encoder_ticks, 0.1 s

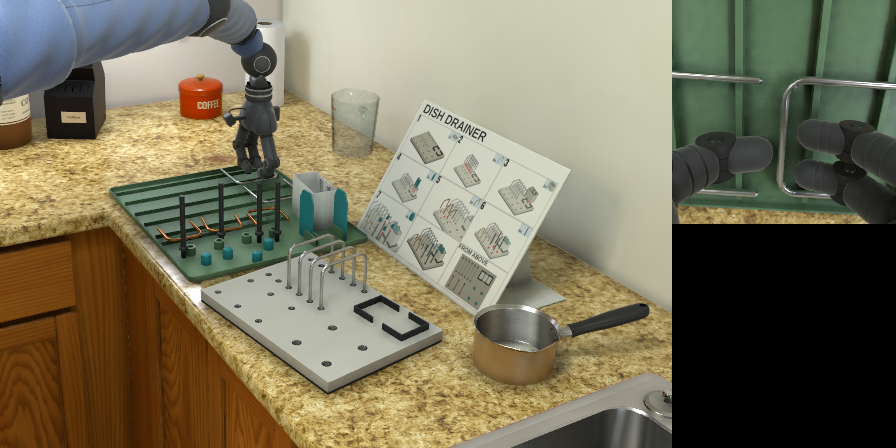R joints 90 -11 -131 33 -65 33 74, 1007 81 33, 0 0 -100, 38 92 0, 15, tips 0 -19 159, 15 18 160, -15 18 160. Torso joints 849. Base. Camera -488 -1189 839, 74 52 -43, 59 -81 4
3069,1928,561,2422,1314,2421,2885,15,0,-19,159,15,18,160,-15,18,160,849,0,0,2048

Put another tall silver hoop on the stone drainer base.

3057,1924,557,2407,1318,2420,2880,15,0,-19,159,15,18,160,-15,18,160,849,0,0,2048
